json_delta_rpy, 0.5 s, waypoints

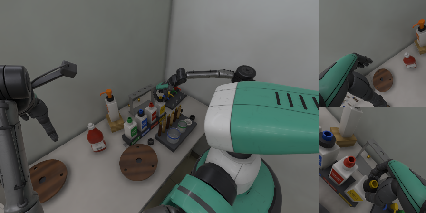R 542 -215 187, -1 0 -100, 96 27 -1, 32, tips 14 23 124, 24 69 125, 6 70 126, -10 40 60, -21 40 54. L 481 352 471, 0 -1 -100, -100 0 0, 96, tips 15 12 123, 21 -106 124, 4 -106 125, -13 -107 122, -28 -104 102. Base. Camera 97 348 800, 45 -57 -69, -74 -67 7

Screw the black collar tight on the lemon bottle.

{"right": {"position": {"x": 0.5, "y": 0.1, "z": -0.2}, "rotation": {"roll": -0.3, "pitch": -0.1, "yaw": -60.4}, "grip": 0.19, "thumb": {"thumb_x": 2.5, "thumb_y": 15.9, "thumb_z": -3.7}, "index": {"index_x": -1.3, "index_y": -7.5, "index_z": -1.8}, "middle": {"middle_x": -0.2, "middle_y": -8.5, "middle_z": -2.3}, "ring": {"ring_x": 0.1, "ring_y": 1.6, "ring_z": -3.9}, "little": {"little_x": -0.4, "little_y": 1.0, "little_z": -2.3}}, "left": {"position": {"x": -0.1, "y": 0.6, "z": 0.3}, "rotation": {"roll": 0.5, "pitch": 0.0, "yaw": 0.1}}, "base": {"forward": 0.1, "left": 0.1, "turn_left": 0.0}}
